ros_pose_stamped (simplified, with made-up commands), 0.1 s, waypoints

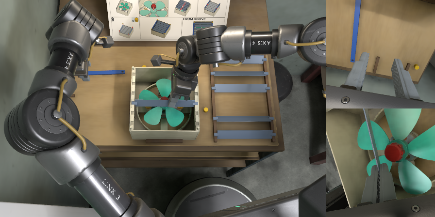R 469 142 131, -32 33 -89, 88 -24 -41, 1. L 605 368 197, 0 0 -100, -97 24 0, 37. Base. Camera 168 260 1045, 30 -9 -95, -25 -97 1
right_pose: {position: {x: 0.4694, y: 0.1415, z: 0.1313}, orientation: {x: -0.785, y: -0.571, z: 0.033, w: 0.236}}
right_gripper: {position: 0.0011}
left_pose: {position: {x: 0.6048, y: 0.3676, z: 0.1972}, orientation: {x: -0.617, y: 0.787, z: 0.001, w: 0.002}}
left_gripper: {position: 0.0368}
base: {forward: 0.0000, left: 0.0000, turn_left: 0.000}

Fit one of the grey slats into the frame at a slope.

right_pose: {position: {x: 0.4693, y: 0.1420, z: 0.1308}, orientation: {x: -0.785, y: -0.572, z: 0.030, w: 0.237}}
right_gripper: {position: 0.0121}
left_pose: {position: {x: 0.6045, y: 0.3667, z: 0.1968}, orientation: {x: -0.616, y: 0.788, z: 0.001, w: 0.002}}
left_gripper: {position: 0.0366}
base: {forward: 0.0001, left: 0.0000, turn_left: 0.000}
